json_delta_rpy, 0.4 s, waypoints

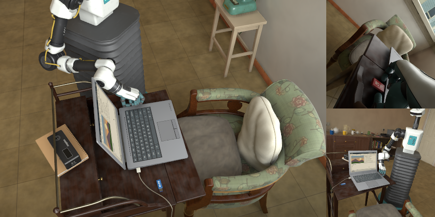R 357 -254 752, 18 -12 -98, 78 62 7, 17, tips 17 24 107, 17 69 108, 6 43 67, -10 42 59, -22 40 53. Camera 960 -945 1847, -34 53 -78, 85 52 -1

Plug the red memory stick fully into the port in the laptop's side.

{"arm": {"position": {"x": 0.2, "y": 0.2, "z": 9.2}, "rotation": {"roll": 0.5, "pitch": 0.5, "yaw": 0.0}, "grip": 0.35, "thumb": {"thumb_x": -2.4, "thumb_y": -11.3, "thumb_z": 2.3}, "index": {"index_x": -2.2, "index_y": 11.1, "index_z": 3.0}, "middle": {"middle_x": 0.0, "middle_y": 0.0, "middle_z": 6.0}, "ring": {"ring_x": 0.0, "ring_y": -1.5, "ring_z": 6.1}, "little": {"little_x": 0.2, "little_y": -1.0, "little_z": 5.0}}}
